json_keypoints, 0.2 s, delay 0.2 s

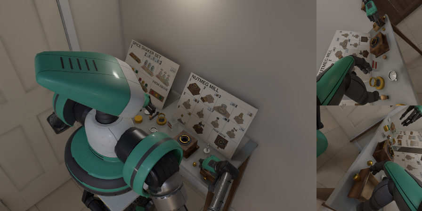R 374 -215 914, 33 -1 -94, 0 100 -1, 88, tips 15 -5 124, 24 98 126, 6 99 125, -10 40 66, -21 39 59. L 367 232 1026, 31 2 -95, -33 94 -9, 54, tips 15 -12 124, 24 -81 125, 6 -82 125, -10 -40 66, -21 -39 59. Base. Camera -301 -532 2051, 51 51 -70, 70 -71 -1
{"right": {"points": [334.4, -213.1, 1026.6, 374.5, -268.7, 914.3, 374.3, -160.7, 912.8], "thumb": [15.0, -4.6, 124.2], "index": [23.8, 98.4, 125.6], "middle": [6.0, 98.5, 125.3], "ring": [-9.6, 40.0, 66.2], "little": [-20.9, 38.8, 59.5]}, "left": {"points": [330.2, 229.9, 1140.3, 355.2, 267.1, 1022.9, 379.8, 197.4, 1029.6], "thumb": [15.1, -12.1, 124.3], "index": [23.6, -80.9, 125.4], "middle": [5.8, -81.7, 125.3], "ring": [-10.1, -40.1, 66.3], "little": [-21.4, -39.0, 59.5]}, "base": [0.0, 0.0, 0.000]}

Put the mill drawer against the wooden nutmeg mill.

{"right": {"points": [334.4, -213.3, 1026.8, 374.5, -256.3, 914.3, 374.4, -173.6, 913.1], "thumb": [15.1, 10.2, 124.3], "index": [23.7, 85.8, 125.6], "middle": [6.0, 84.8, 125.3], "ring": [-9.7, 40.1, 66.3], "little": [-20.6, 38.8, 59.5]}, "left": {"points": [330.3, 229.8, 1140.3, 355.2, 267.1, 1022.9, 379.8, 197.2, 1029.6], "thumb": [15.2, -11.5, 124.3], "index": [23.8, -80.6, 125.6], "middle": [5.8, -81.9, 125.3], "ring": [-10.2, -40.2, 65.5], "little": [-20.6, -39.0, 59.6]}, "base": [0.0, 0.1, 0.000]}
